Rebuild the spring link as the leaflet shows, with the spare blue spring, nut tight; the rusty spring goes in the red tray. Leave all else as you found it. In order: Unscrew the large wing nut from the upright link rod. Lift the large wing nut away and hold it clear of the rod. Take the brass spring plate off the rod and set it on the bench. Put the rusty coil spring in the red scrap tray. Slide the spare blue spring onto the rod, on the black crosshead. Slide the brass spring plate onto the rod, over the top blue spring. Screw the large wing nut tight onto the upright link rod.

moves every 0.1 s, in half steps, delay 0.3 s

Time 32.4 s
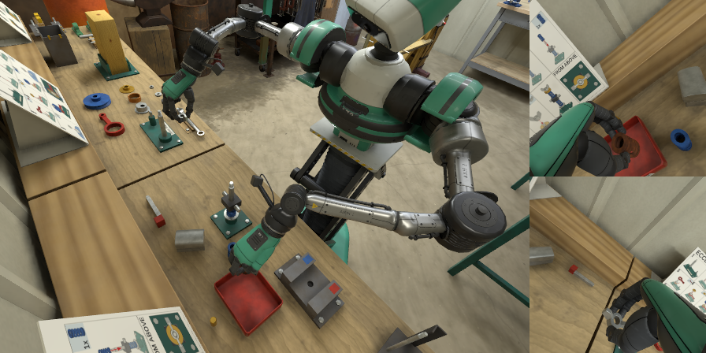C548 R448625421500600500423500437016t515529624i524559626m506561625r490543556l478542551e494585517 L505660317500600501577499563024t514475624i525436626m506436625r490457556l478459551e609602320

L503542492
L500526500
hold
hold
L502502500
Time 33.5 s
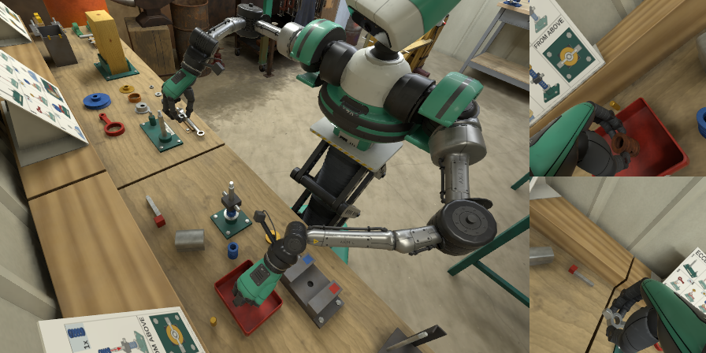C548 R448625421500600500423500437016t515529624i524559626m506561625r490543556l478542551e494585517 L507676310500600500577500563025t514476624i525435626m506436625r490457556l478459551e610607321

L500480502t500503500i500498500m500497500
L495462509500506500500t500508500i499490499m500491500r500500503l500501501
L489452524500512500500t501511500i499486499m500487500r500501504l501503503
L480452545500518500500t501507500m500489500r500502507l501502505
L473460568500524500500e482482500
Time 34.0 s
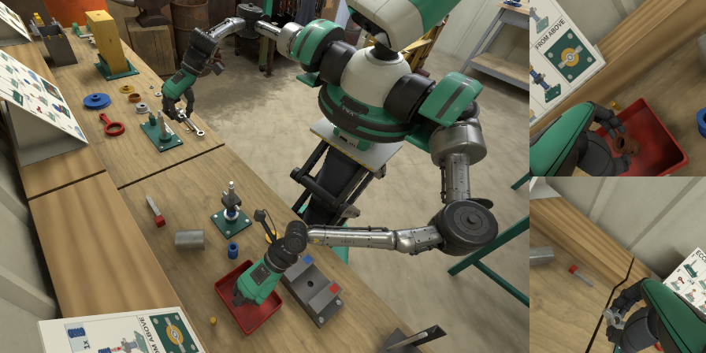C548 R448625421500600500423500437016t515529624i524559626m506561625r490543556l478542551e493585517 L507673310500600501578500562034t514480624i525431626m506431625r490457556l478459552e610606320

L467472581500526500500i500499500r499499503l500500502e472486504
L465486584500526500500r500500502l500500502e467496509
L469500579500524500500r500500502e465504511
L473508568500520500500m500499500
L479512553500516500500l500500502
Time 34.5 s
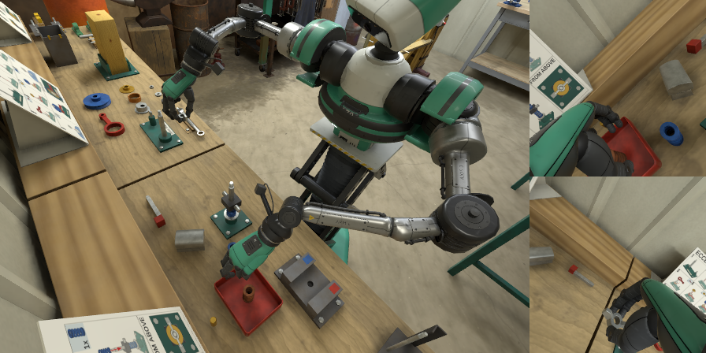C548 R448625421500600500423500437016t515529624i524559626m506561625r490543556l478542551e493585517 L499664329500600500590500543052t515487624i524420625m506420625r490459564l478461557e605603321

L485510538502512500500r500501501
L489508526
L495504511500504502500r500501501
hold
L502500500500500500500
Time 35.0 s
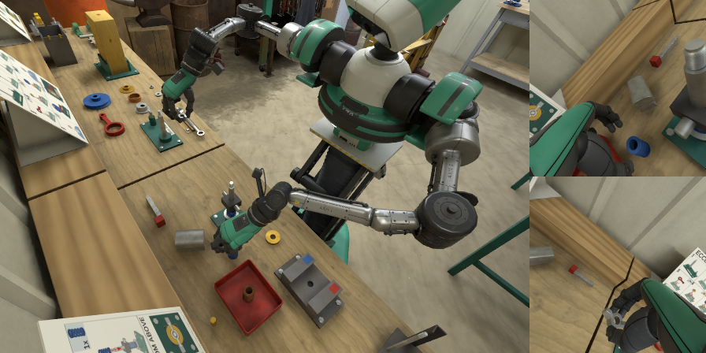C548 R448625421500600500423500437016t515529624i524559626m506561625r490543556l478542551e493585517 L494667340500600500594499534052t515487624i524420625m506420625r490460566l478461559e599605323

hold
hold
L500512500t500495500i500505500m500505500
L500528500
L500540500t500495500i500505500m500505500
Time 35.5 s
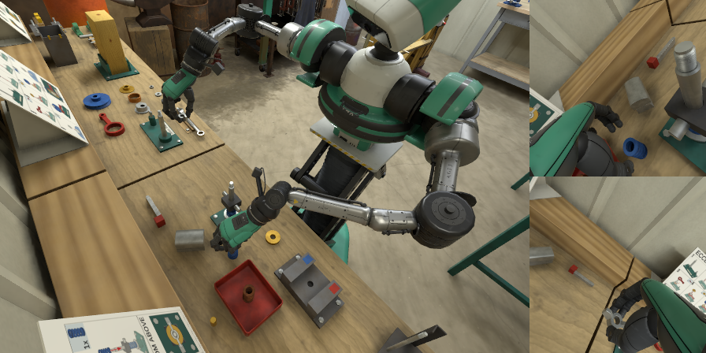C548 R448625421500600500423500437016t515529624i524559626m506561625r490543556l478542551e494585517 L494667340500600500594500533052t515487624i524420625m506420625r490460566l478461559e599605323

L498540500t500496500i500505500m500505500
L500534500t500496500m500505500
L500522500i500504500m500505500
L500510500t500496500i500504500m500505500
Lt500496500i500504500m500505500
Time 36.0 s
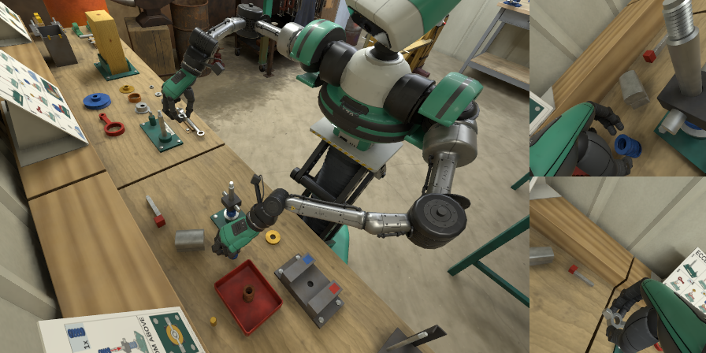C548 R448625421500600500423500437016t515529624i524559626m506561625r490543556l478542551e494585517 L494676340500600500594500533038t515480624i524428625m506427625r490460566l478461559e598609325

Lt500496500i500504500m500505500
Lt500496500i500504500m500505500
Lt500501500i500504500m500505500
Li500504500m501500500
Lt500495499i499501500m500502499
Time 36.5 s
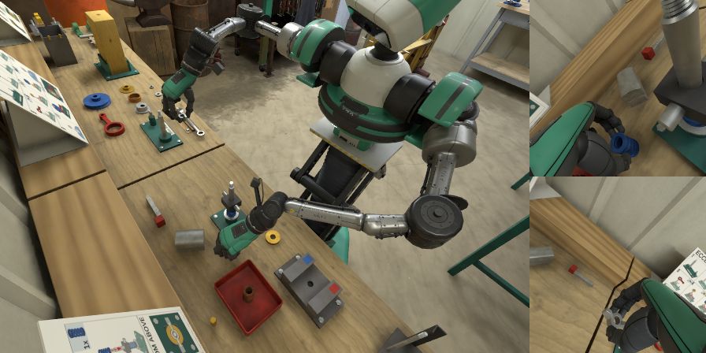C548 R448625421500600500423500437016t515529624i524559626m506561625r490543556l478542551e493585517 L494677340500600500594500533028t515476624i524433625m506434625r490460566l478461559e598610325

Lt501485497i499503499m500504498r500499498l501499498
L502498500t501482496i499504498m500506497r500500497
L500484502500498500500t501485496i499506498l501499497e497484496
L500466502500496500500t501486497i499507498m500508497r500500497e497480494
L499442508500494500500t501486497i499508498r500500497l500500498e497476494
L498426514500490500500r500500497l500500498e495474495
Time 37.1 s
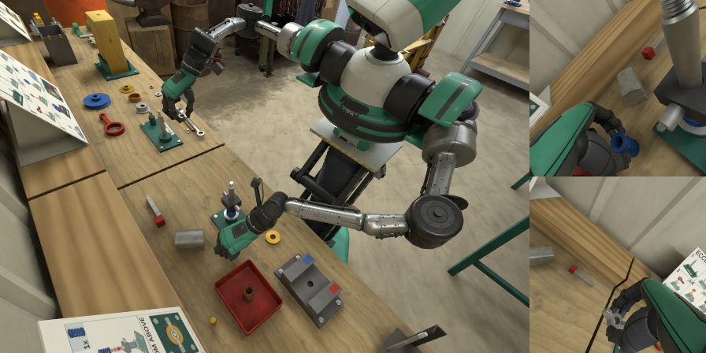C548 R448625421500600500423500437016t515529624i524559626m506561625r490543556l478542551e493585517 L494677340500600500594500533025t515474624i524434625m506435625r490460564l479460558e598609325

L497408521500486500500t501483496i499508498m499509497r500500497l500500498e489464495
L498402527500484498500t501481495i499509498m499510497l500499498e484462498
L496398531500484498500t501480494r500499497l500499498e480458501
L495398535500484500500m500510496l500499498e473458506
L494400541500482500500l500499498e467458511
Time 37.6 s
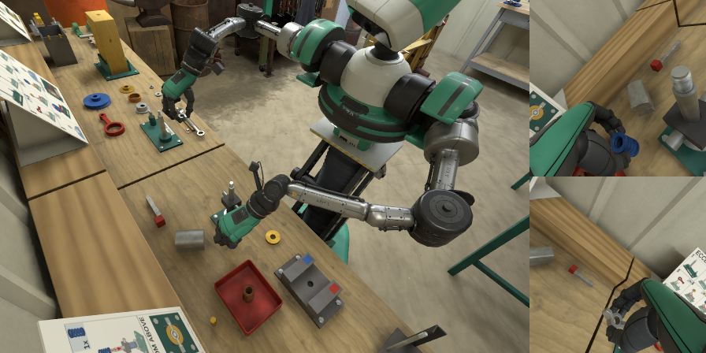C548 R448625421500600500423500437016t515529624i524559626m506561625r490543556l478542551e494585517 L494657344500600500590500543024t515474624i524435625m506435625r490460559l479460554e596601324

L494404545500484500500i498510497r499499498l500499498e464460515
L493412553500484498500e460460520
L492424560500486498500
L493448564500486498500r500498499
L492470560500488500500
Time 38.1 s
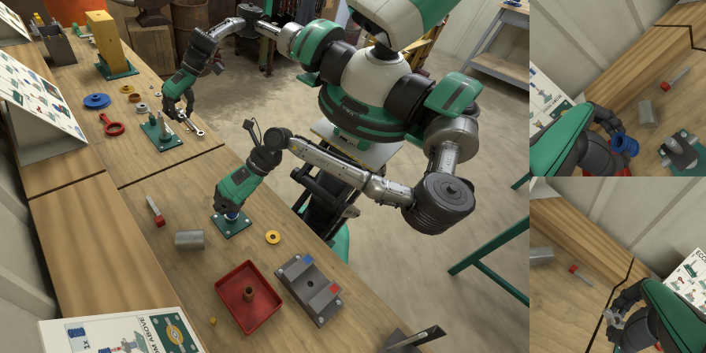C548 R448625421500600500423500437016t515529624i524559626m506561625r490543556l478542551e494585517 L492635353500600500584500554024t515474624i524435625m506435625r490459557l478458551e588591326

L495492549500492500500
L497502535500494500500
L499506518
hold
hold
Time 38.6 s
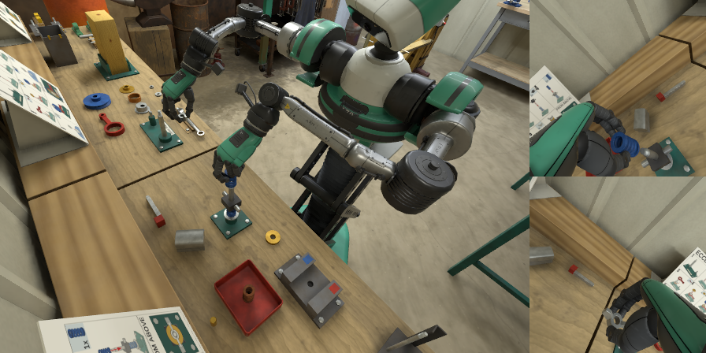C548 R448625421500600500423500437016t515529624i524559626m506561625r490543556l478542551e493585517 L490625368500600500578500563024t515474624i524435625m506436625r490457555l478458551e579587333

hold
L502504502
L505512503
L505522503
L502532502
L500546500e504516497
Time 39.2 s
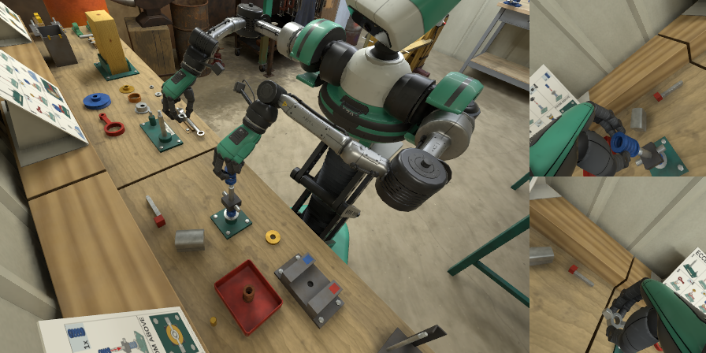C548 R448625421500600500423500437016t515529624i524559626m506561625r490543556l478542551e494585517 L490627370500600500577500563024t515474624i524435625m506436625r490457555l478458551e578588333

L500558500e502522500
L502564500e504526499
L502564500e502528502
L502546500
L500524500
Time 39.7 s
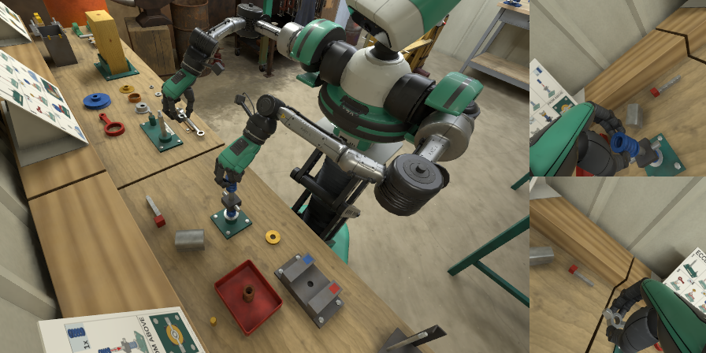C548 R448625421500600500423500437016t515529624i524559626m506561625r490543556l478542551e494585517 L491638370500600500577500563024t515474624i524435625m506436625r490457555l478458551e579593333

L500506500
hold
hold
L502502500t501485496i499507498m500508497
Lt500495499i500502499m500503499
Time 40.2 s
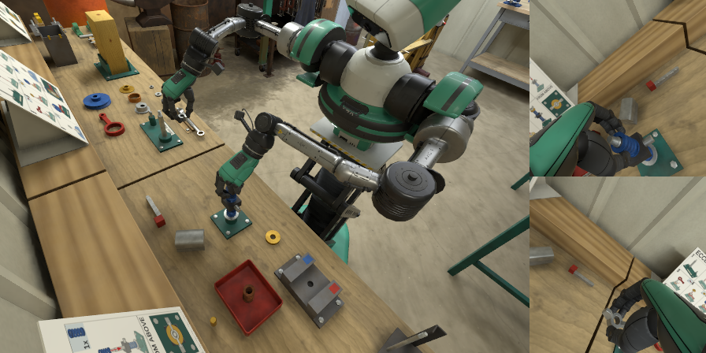C548 R448625421500600500423500437016t515529624i524559626m506561625r490543556l478542551e494585517 L491647370500600500577500563024t515474624i524435625m506436625r490457555l478458551e579596333

Lt500501500i500499500m500499500
L500496500t500501500
L500480500t500501500i500498500m500498500
L500460500t500502500i500497500m500498500
L500440500t500505500i500494500m500493500r500501501l500501501
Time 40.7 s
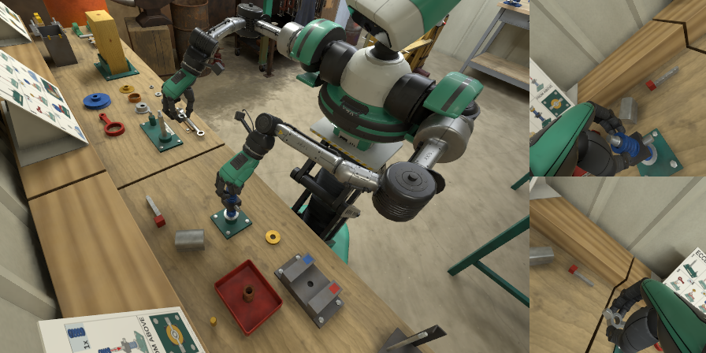C548 R448625421500600500423500437016t515529624i524559626m506561625r490543556l478542551e494585517 L491647370500600500577500563028t515476624i524433625m506434626r490457555l478458551e579596333

L502432500t500511500i500489500m500488500r500501502
L512446496t500514500i500485500m500484500r500501505l501502505e505472493
L525468490t500514500i500485500m500485500r500503505l501501503
L546496482t500508500r500502507l501502506
L563520473
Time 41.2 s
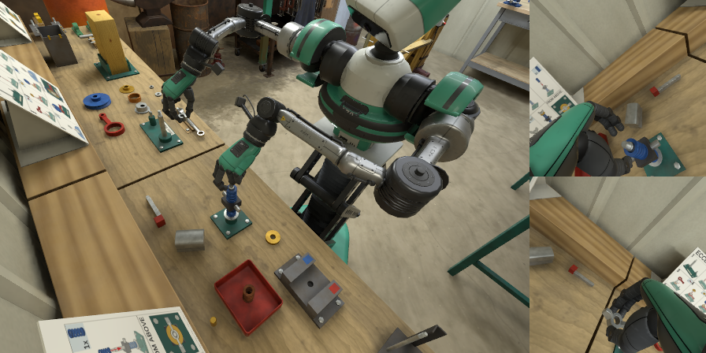C548 R448625421500600500423500437016t515529624i524559626m506561625r490543556l478542551e494585517 L491634369500600500577500564049t515486625i524422625m506422626r490458558l478459552e580591332

L574548467500500500500r500499503l500501504
L578568467r500500502e573526462
L575582469
L567588473
L558594478
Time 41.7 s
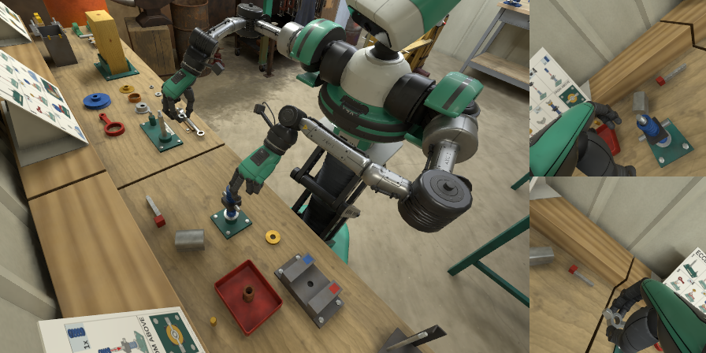C548 R448625421500600500423500436016t515529624i524559626m506561625r490543556l478542551e494585517 L509643362499600500577501563067t515494625i524412625m506413626r490460565l478461559e594594324

L548594481e547534491
L538588485e538528495
L531576488
L523560491
L517546494
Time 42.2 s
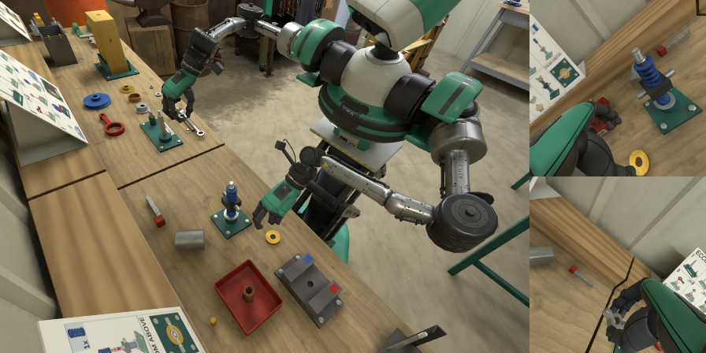C548 R448625421500600500423500437016t515529624i524559626m506561625r490543556l478542551e494585517 L521665357500600500577500563067t515494625i524412625m506413626r490460566l478461559e608603320

L508524497
hold
L500500500
hold
L500502500t500498500i500503500m500503500
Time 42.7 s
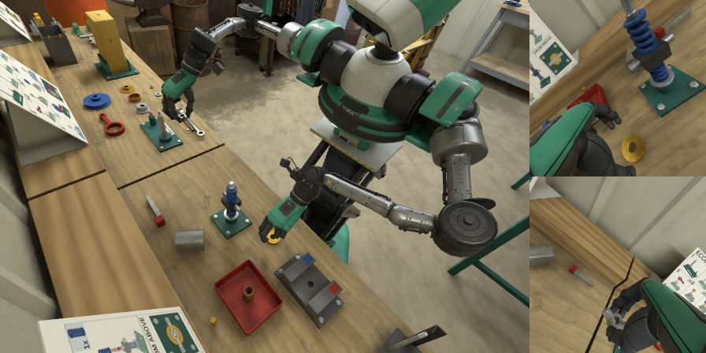C548 R448625421500600500423500437016t515529624i524559626m506561625r490543556l478542551e494585517 L525675356500600500577500563067t515494625i524412625m506413626r490460566l478461559e612608321

L500514500t500495500i500505500m500505500
L500528500
L500540500500502500500t500496500i500505500m500505500
L498542498t500496500i500505500m500505500e493514507
L500536500t500496500i500505500m500506500
L500524500t500496500i500505500m500506500
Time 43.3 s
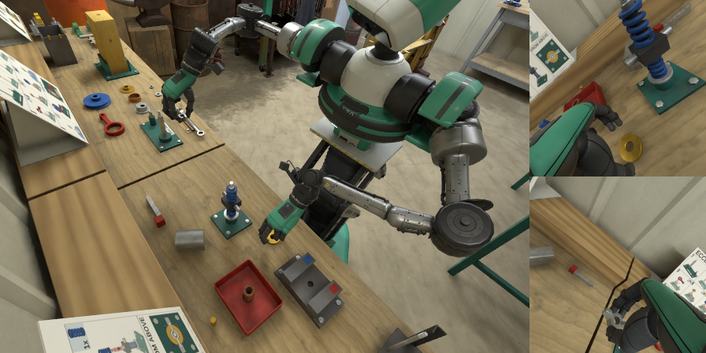C548 R448625421500600500423500437016t515529624i524559626m506561625r490543556l478542551e494585517 L525680356500600500578500563057t515490625i524417625m506418626r490460566l478461559e611610321

Lt500496500i500505500m500506500
L502506500t500501500i500505500m500505500
Li500505500m500505500
Li500505500m500505500
Li500506500m500505500
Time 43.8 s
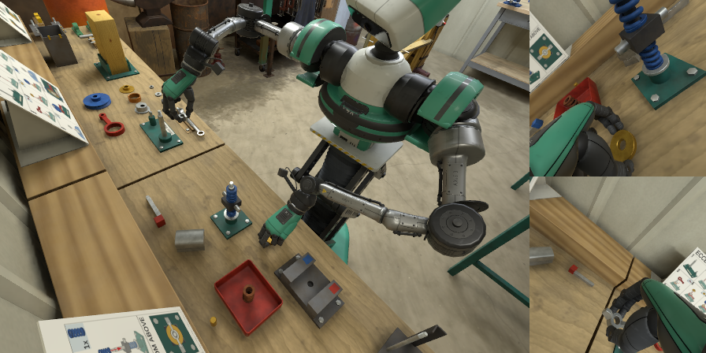C548 R448625421500600500423500437016t515529624i524559626m506561625r490543556l478542551e494585517 L524685355499600500578501563046t515486625i524425625m506425625r490460566l478461559e611612322

L504502501t500499500i500501500m500501500
L505500503t500492499i499503499m500502499
Lt501486499i499505499m500504499r500500497l501499498
Lt501483498i499507498m500507498
Lt501485498i499508498r500500497l501499497
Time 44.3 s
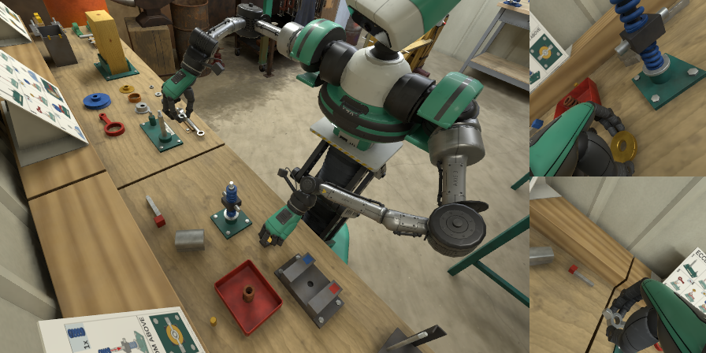C548 R448625421500600500423500437016t515529624i524559626m506561625r490543556l478542551e493585517 L524685355499600500578501563044t515487624i524428626m506427625r490460566l478461559e611612322

L500496500t501485498i499510498m500509498r500500497
L500482500r500500497l500500498
L498464500r500500497l500500498
L492438501
L485416506t501484497i499508498r500499497l500499498e485464492
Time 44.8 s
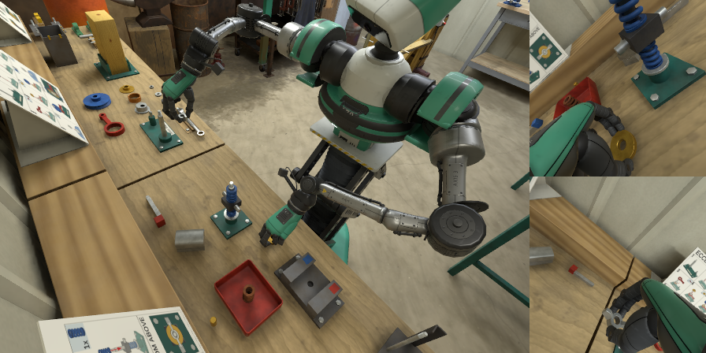C548 R448625421500600500423500437016t515529624i524559626m506561625r490543556l478542551e494585517 L524684356500600500578500563042t515485625i524429625m506428625r490460561l479460556e611611322

L475402510e475456493
L468396515e467456498
L462394515r499499498l500499498e460458504
L458398520e454458506
L452402521
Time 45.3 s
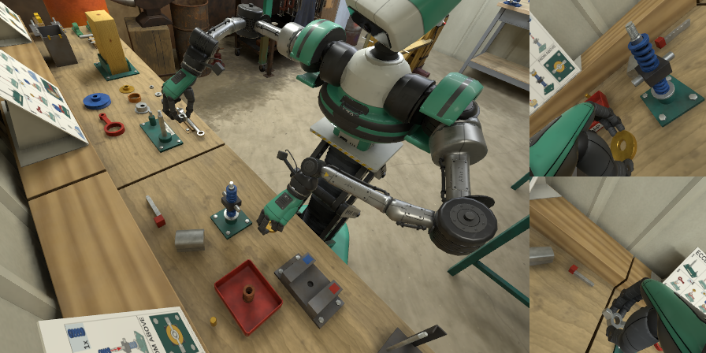C548 R448625421500600500423500437016t515529624i524559626m506561625r490543556l478542551e494585517 L520663357500600500578500563042t515485624i524429625m507429626r490459558l479459553e607603320

L445406524t501484498r500498499
L435418527
L430432532
L430456532e431476540
L435478529e441484539
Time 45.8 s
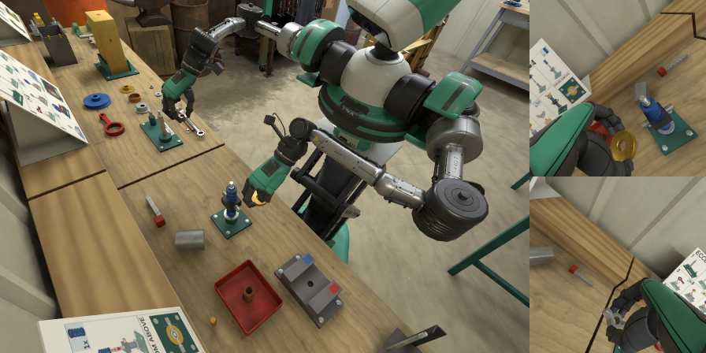C548 R448625421500600500423500437016t515529624i524559626m506561625r490543556l478542551e493585517 L506639363500600500578500563042t515485624i524429625m507429626r490457556l478458551e593593324

L446496522e456494532
L462504515
L481506507
hold
hold
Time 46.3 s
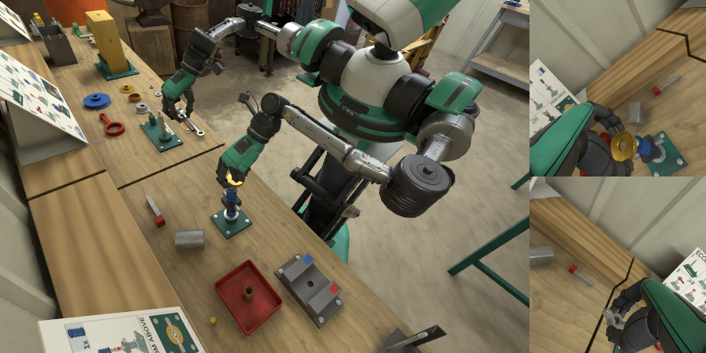C548 R448625421500600500423500437016t515529624i524559626m506561625r490543556l478542551e494584517 L491633369501600500578499563042t515485624i524429625m507429626r490457556l478458551e579590333

L502498500
hold
hold
L500504500
L498508498
L498516498
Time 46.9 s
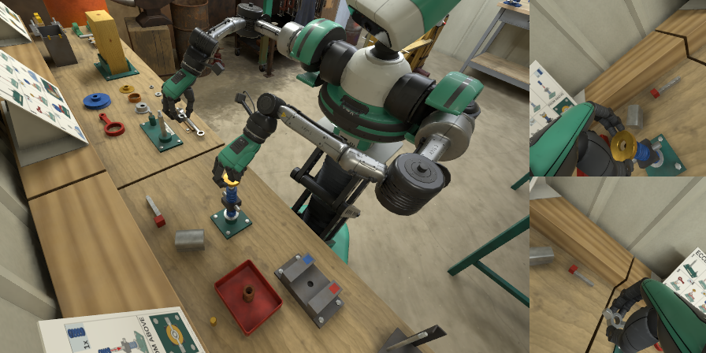C548 R448625421500600500423500437016t515529624i524559626m506561625r490543556l478542551e494584517 L490634370500600500578500563042t515485624i524429625m507429626r490457556l478458551e579590333

L500520500
L502524502
L502524502
L500520500
L500514500
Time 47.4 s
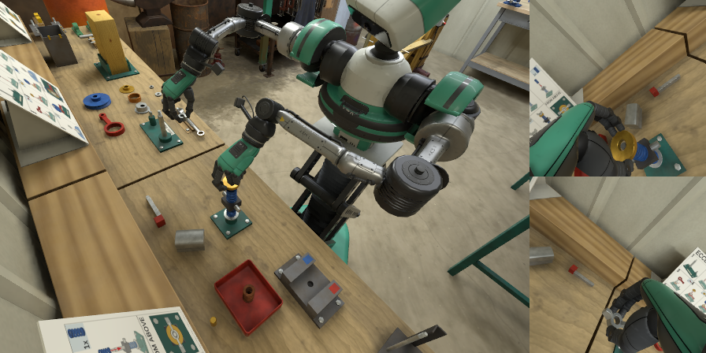C548 R448625421500600500423500437016t515529624i524559626m506561625r490543556l478542551e494584517 L490638370500600500578500563042t515485624i524429625m507429626r490457556l478458551e579593333

L502508500
hold
hold
hold
hold
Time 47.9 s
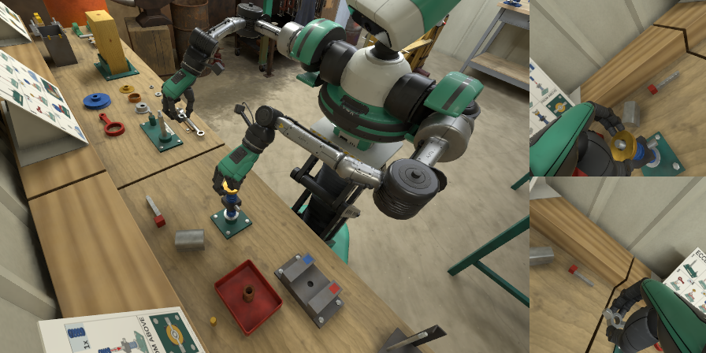C548 R448625421500600500423500437016t515529624i524559626m506561625r490543556l478542551e494584517 L490642369500600500578500563042t515485624i524429625m507429626r490457556l478458551e579594333

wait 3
Lt501492499i499504499m500504498
L502500502t500501500i500501500m500501500
Li500499500m500499500
L502496502t500502500i500499500m500499500
L500482502t500502500i500498500m500498500
L500464500t500503500i500498500m500498500
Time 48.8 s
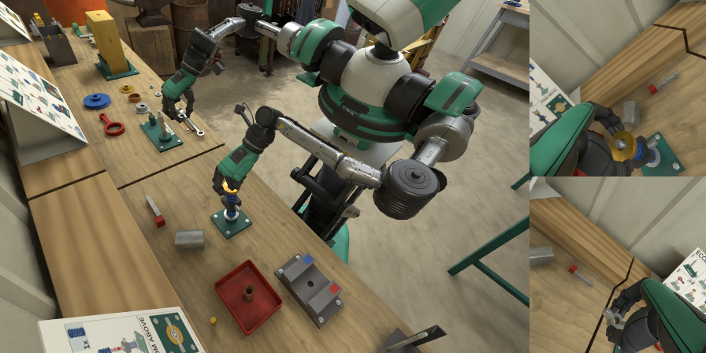C548 R448625421500600500423500437016t515529624i524559626m506561625r490543556l478542551e494584517 L490642369500600500578500563044t515487624i525428625m507427626r490457556l478458551e579594333

L504450497t500507500i500489500m500489500r500501504l501502502e498472498
R504500497 L509446493t500509500i499486500m500486500l501502503
R516500482 L525456476t500505500i499489500r500502507l501502506
R531502461 L543470460t500501500m500495499
R550504437 L563480443r500500503
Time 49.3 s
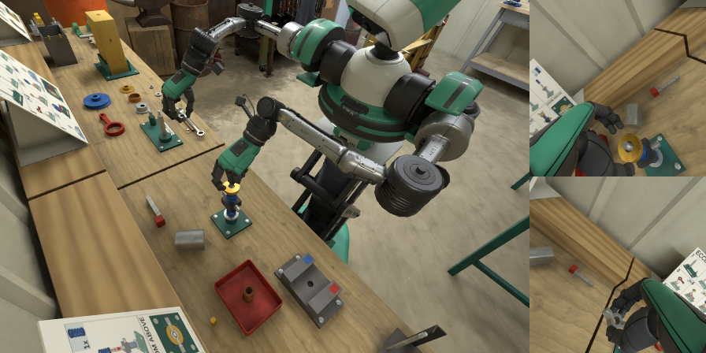C548 R448625421500600500423500437016t515529624i524559626m506561625r490543556l478542551e493585517 L491633369500600500578500563061t515493624i524417626m507417626r490458559l479460553e580590332

R563504419 L577486431r500500502l500500502e586492450
R572504409500500502500 L582488424r500500502l500500502
R574504407 L584492424500498498500
R576508407e458544399 L585494426
R576512407e465538392 L583496426r500501501
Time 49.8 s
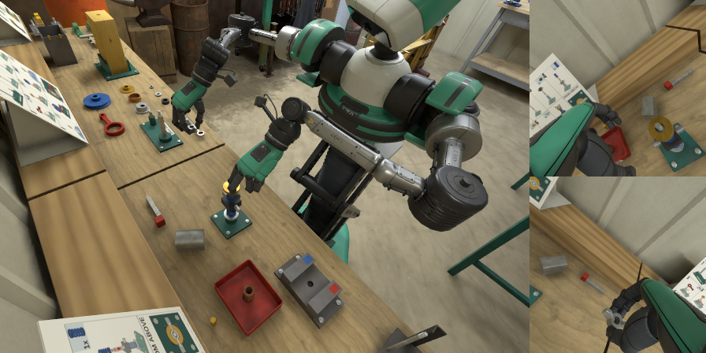C548 R461626405500600500423500437016t515529624i524559626m506561625r490543556l478542551e485593505 L507628355499600500578501563067t515494624i524413625m507412625r490459564l479461558e598588322

R574516409e475534390 L581496426
R571518411 L579498428
R564518420 L572498436500500500500
R555518434 L561498447
R543516450 L547498459
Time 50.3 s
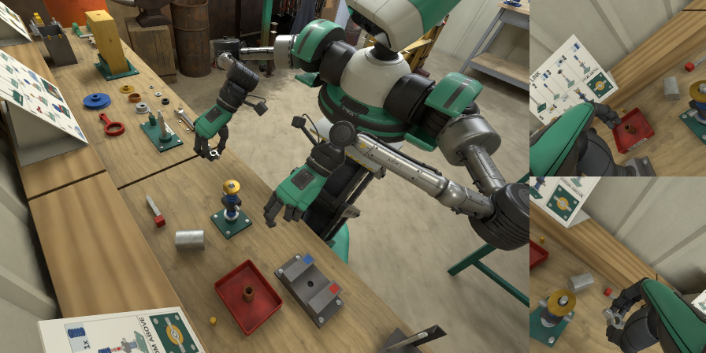C548 R482630379500600500423500437016t515529624i524559626m506561625r490543556l478542551e477603477 L530627334500600500577500563067t515494624i524413625m507412625r490460566l479461559e626589316

R531512463 L534498471
R517506479 L518500483
hold
R500498500498500500500 L500500500
hold
